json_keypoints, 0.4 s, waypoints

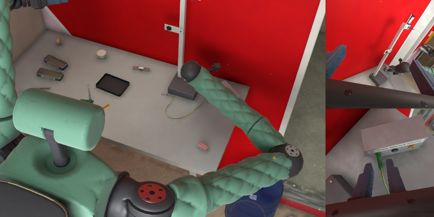R 844 -199 57, 48 -36 -80, -59 -81 0, 23. L 709 393 468, 64 -77 -7, -74 -64 20, 110. Camera -444 -505 1423, 61 26 -75, 39 -92 0
{"right": {"points": [785.7, -156.2, 153.4, 856.3, -181.5, 57.3, 830.9, -216.3, 57.5]}, "left": {"points": [632.7, 484.6, 476.8, 660.9, 351.1, 481.3, 757.6, 433.9, 455.2]}}

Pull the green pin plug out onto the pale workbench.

{"right": {"points": [796.0, -163.2, 137.2, 866.8, -188.7, 41.3, 841.4, -223.4, 41.4]}, "left": {"points": [633.0, 484.4, 477.2, 661.1, 350.9, 481.6, 757.9, 433.7, 455.7]}}
